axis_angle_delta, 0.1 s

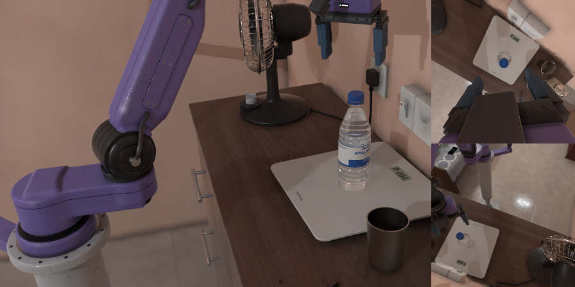R 517 -288 327, 17 0 -98, 0 -100 0, 94. Camera -357 -639 660, 68 55 -48, 58 -81 -10

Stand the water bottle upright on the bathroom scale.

position: -0.1 0.0 0.8; rotation: 0.15 0.92 -0.36 0.1
